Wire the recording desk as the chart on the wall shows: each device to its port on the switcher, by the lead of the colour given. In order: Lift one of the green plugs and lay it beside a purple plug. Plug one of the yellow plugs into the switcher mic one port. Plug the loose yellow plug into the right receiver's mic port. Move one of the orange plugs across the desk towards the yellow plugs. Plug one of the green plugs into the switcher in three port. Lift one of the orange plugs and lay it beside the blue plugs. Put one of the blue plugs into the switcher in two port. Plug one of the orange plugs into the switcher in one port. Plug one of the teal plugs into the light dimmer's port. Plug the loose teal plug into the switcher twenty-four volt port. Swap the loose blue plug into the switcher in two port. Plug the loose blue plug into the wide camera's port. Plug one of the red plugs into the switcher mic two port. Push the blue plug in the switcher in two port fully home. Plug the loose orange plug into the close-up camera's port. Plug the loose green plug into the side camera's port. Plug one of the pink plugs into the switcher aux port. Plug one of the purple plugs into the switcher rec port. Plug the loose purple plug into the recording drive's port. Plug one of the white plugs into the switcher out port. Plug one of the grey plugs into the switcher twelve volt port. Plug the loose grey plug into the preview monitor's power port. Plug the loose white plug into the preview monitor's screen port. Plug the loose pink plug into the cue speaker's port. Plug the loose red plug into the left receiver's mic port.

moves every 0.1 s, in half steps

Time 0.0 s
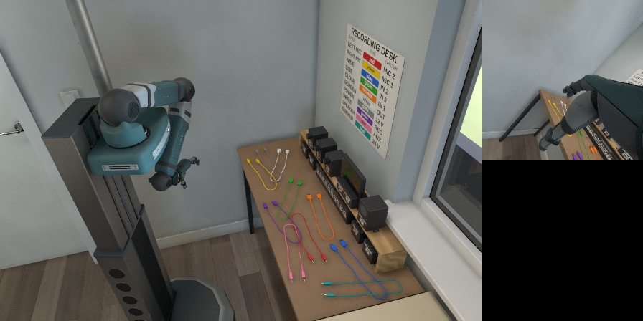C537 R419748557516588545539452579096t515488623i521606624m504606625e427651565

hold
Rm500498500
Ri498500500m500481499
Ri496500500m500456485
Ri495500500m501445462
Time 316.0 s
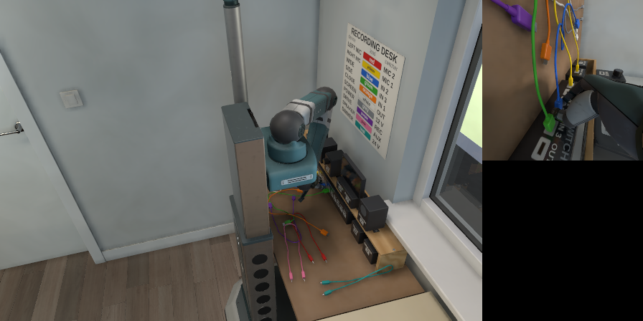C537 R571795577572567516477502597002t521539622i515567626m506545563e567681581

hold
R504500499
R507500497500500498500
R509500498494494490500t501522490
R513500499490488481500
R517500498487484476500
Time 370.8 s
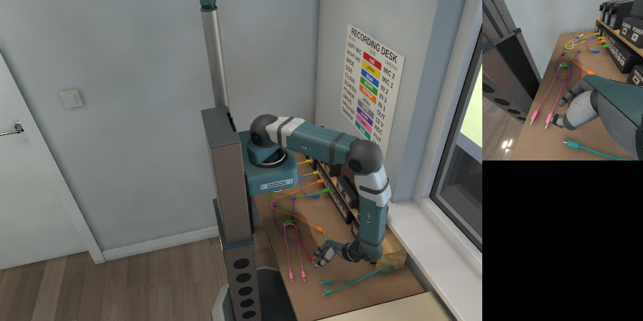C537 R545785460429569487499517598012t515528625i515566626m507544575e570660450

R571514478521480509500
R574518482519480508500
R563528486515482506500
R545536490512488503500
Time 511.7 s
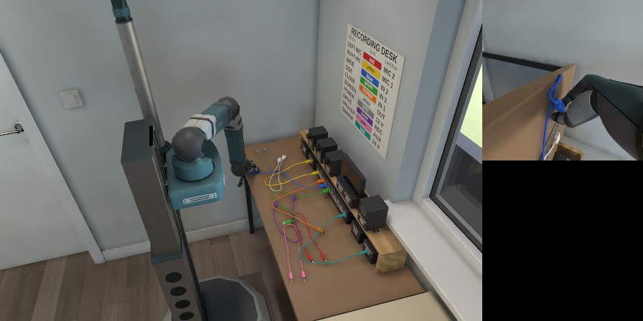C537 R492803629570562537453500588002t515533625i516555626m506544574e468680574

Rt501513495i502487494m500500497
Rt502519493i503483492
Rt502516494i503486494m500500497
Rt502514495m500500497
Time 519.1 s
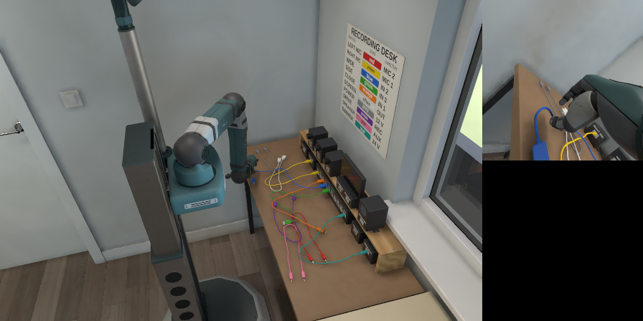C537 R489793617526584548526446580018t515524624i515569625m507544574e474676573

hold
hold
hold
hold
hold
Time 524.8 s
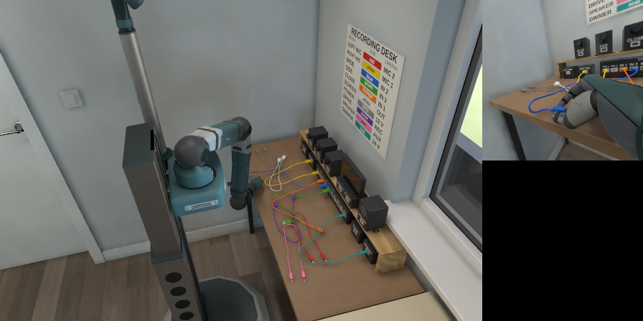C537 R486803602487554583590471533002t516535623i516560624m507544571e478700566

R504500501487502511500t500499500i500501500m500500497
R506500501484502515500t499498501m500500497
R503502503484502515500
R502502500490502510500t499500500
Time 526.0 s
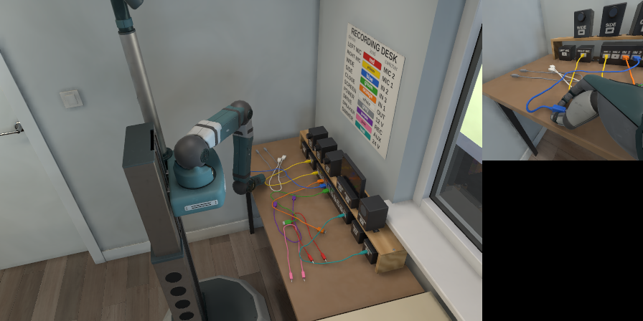C537 R488804603477571566594499533007t517531624i516562625m506544571e481683569

Rt496496501m500500502
Ri499502501m500500502
R500504498500500500500t496497501i499503501m500500502
hold
Rt495496500i498504501
hold
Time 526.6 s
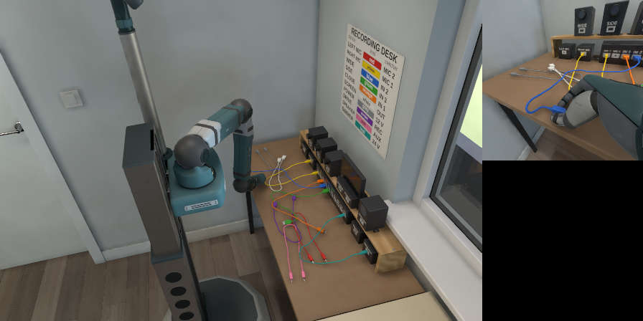C537 R488803603477572565594500533008t517531624i516562625m506544574e481681569

hold
Ri498505501
hold
Rt498503500i500497500
Rt499504500i500496500
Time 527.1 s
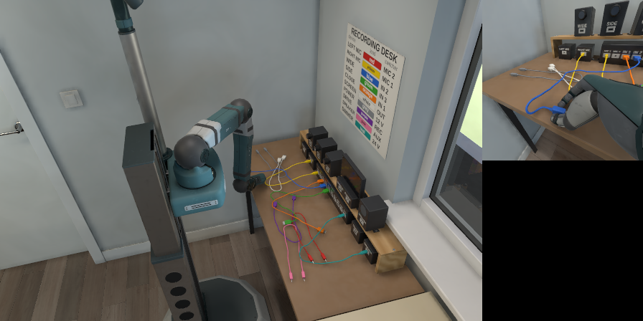C537 R488803603477572566594500533008t516530624i515562625m506544574e481681569

Ri500495500
Rt499505500i501494500
Rt499505500i501494500
Ri501493499
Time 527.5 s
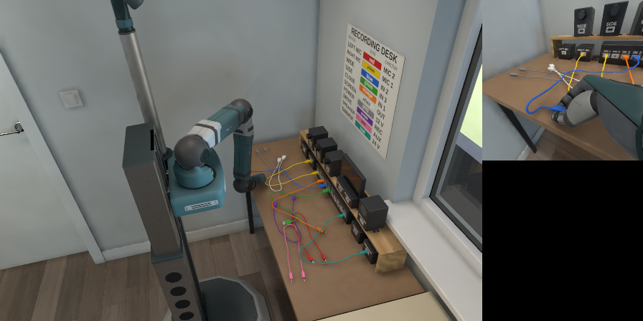C537 R488803603477572566594500533003t516534625i516559627m506544574e481681569

Rt499502499i500495498
Rt499506498i501492497m500500498
R502506500i501491497m500500497
R511504498498502500500t499507498m500500497
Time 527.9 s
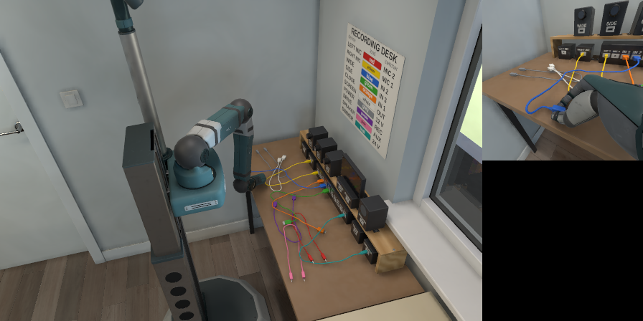C537 R489803603477572565594500533002t517534625i516556626m506544572e481681569

R519502498m500500497
R525502500494502499500i500494498m500500497
R529500500492502498500
R529500498491500496500m500500497
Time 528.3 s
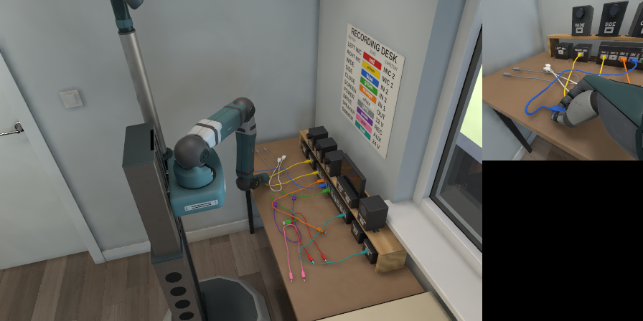C537 R493803603478575563595501532002t517533625i516555625m506544569e483679568

R523502499493500496500
R513502499i501495498m500500497
R506502499
hold
hold
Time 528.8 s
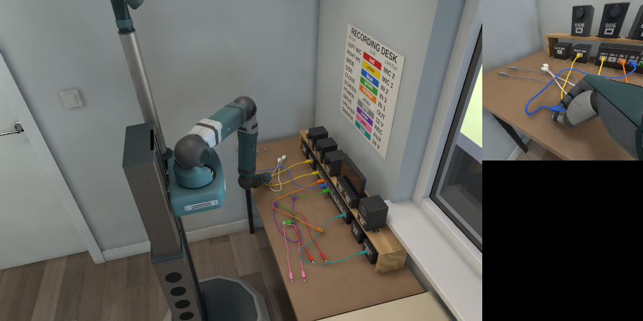C537 R496803603479577561595501532002t517533625i516556625m506544565e485677567

hold
Rt499504499i500497499
Rt500499500i500499500
Rt500498500i500502500
Rt500496500i500504500
hold
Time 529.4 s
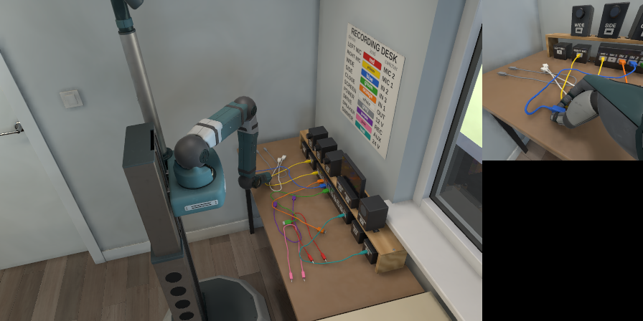C537 R496803603479577561595501532005t517531625i516557625m506544565e485677567

hold
Rt499498500i499503500
Rt499498500
R502500500493500503500t499497500i499504500
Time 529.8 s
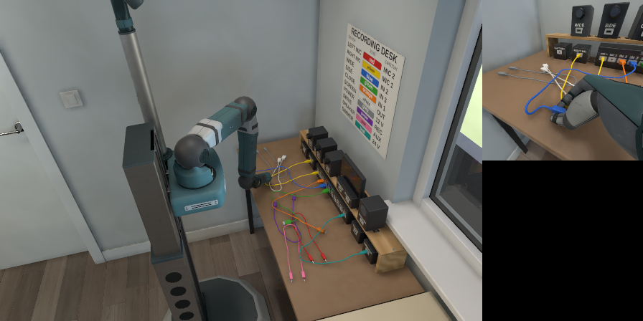C537 R496803603479577561595500532007t517530624i516559625m506544565e485677567

R502500502484500509500t499497500i499504501
R503498503476500515500i499504501
R502498502472500516500t500502500
R502500502477498511500i499505501
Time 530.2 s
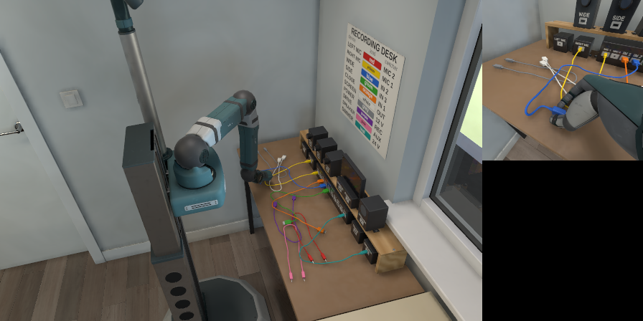C537 R496803603472583549594513531010t517527624i516560625m506544565e485669567

R500502500488498506500
R500502500490498506500t499500500i498508501m500499503
R502502502482496508500i498509501m500499505
R503500503473494512500i498509501m500500504
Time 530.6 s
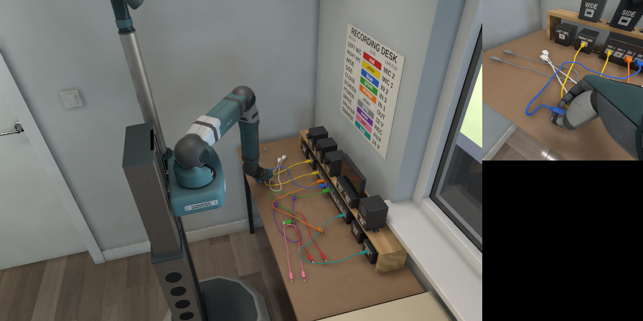C537 R496803603468586539593521531009t516529624i516561624m506543568e485665567

R503500503470492514500t499500500i497510502m500501504
R505500505470492514500m500501503
R505500505470492514500i497510502m500500502
R505500503470492514500m500500502
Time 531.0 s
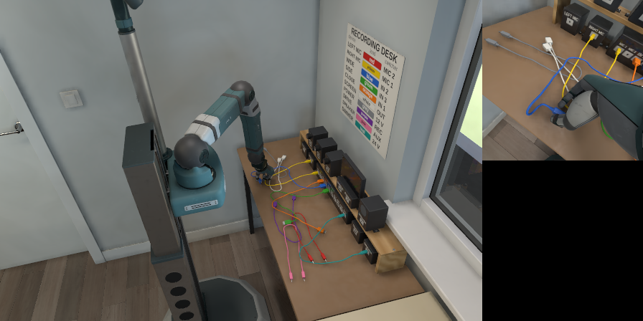C537 R496802604458589518588536530010t515529625i515563625m506544572e484660566

R503502503472492514500m500500502
R503502503477494511500i498510502
hold
R502504500491496504500t500504499i500501500
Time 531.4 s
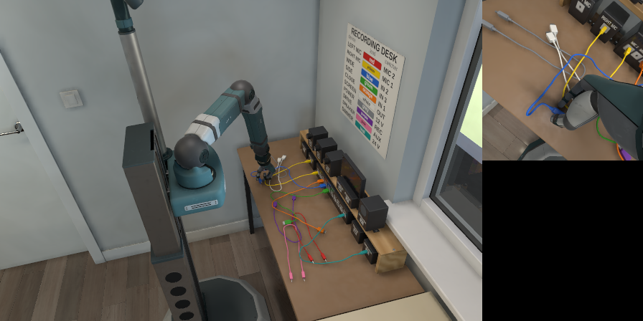C537 R497801604450587502584547527011t515529625i515564625m506544574e484660566

R503504503484492507500t500502500
R505504503477488511500i499500500
R507504506475486513500i499501501
R507502506474488515500
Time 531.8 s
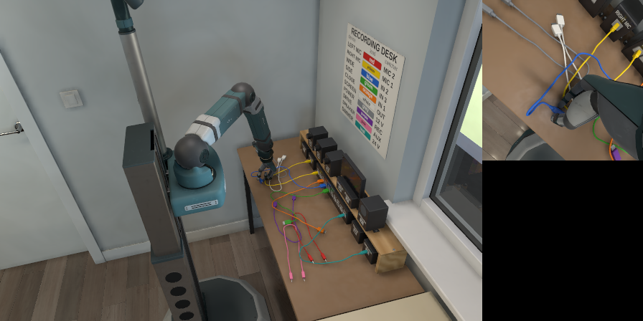C537 R497801604446583489579555526008t515530624i515562625m506544574e485663566

R505502507476488515500
R503502505481490512500
R502502502i499504501
R502502500500500500500t500503499i500499500
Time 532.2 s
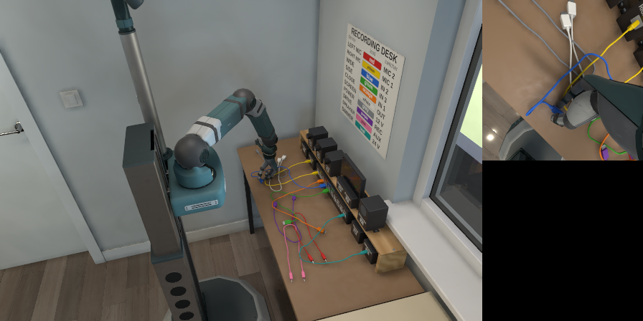C537 R498801604440575472571566523007t515531625i515561625m506544574e485669567

R504504499507502495500t500507498i501494498m500500498
R504504499507504495500t501511497i502491497m500500497
R502502500t500506499i500496499m500500497
Ri500499500m500500497
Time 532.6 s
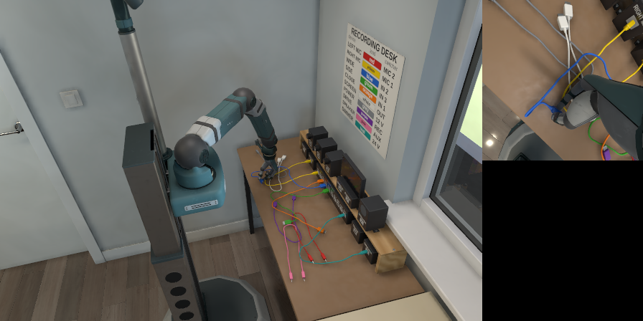C537 R498802604441577476573564523002t516533624i517555623m506544571e485668567

Rm500500497
R500502500502500498500m500500497
R496502499507502495500m500500497
R494502499507504495500t500504499i500502501
